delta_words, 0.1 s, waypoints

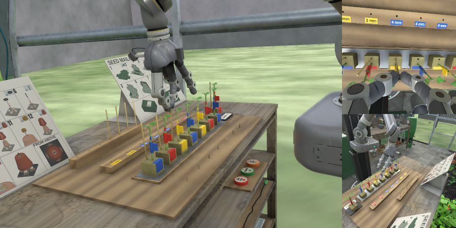R -24 210 907, 6 99 10, 47 -11 87, 0, tips 0 -12 176, 30 114 166, 0 11 178, -30 106 171. Camera 381, -2 26 96, 100 8 0

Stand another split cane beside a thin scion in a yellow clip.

R left 2 down 9 near 1 tipaway 0t500505498i500501499m500492497r500501499
